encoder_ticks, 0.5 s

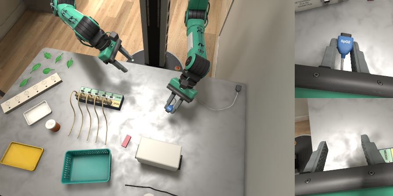R joints 25 21 -44 109 57 -80 143, 478 16 170, 0 61 -79, 100 0 0, 60. L joints 4 2 7 102 27 -68 144, 608 238 91, 63 -33 -71, -46 -89 0, 24. Torso joints 818. Base. Camera 937 255 810, -44 -15 -89, -25 97 -4
2334,2283,1550,3284,2700,1133,3674,60,2090,2066,2127,3206,2351,1275,3691,24,818,0,0,2048

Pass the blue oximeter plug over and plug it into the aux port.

2334,2307,1556,3294,2721,1135,3668,60,2170,1935,2155,3094,2058,1391,3894,0,817,0,0,2048
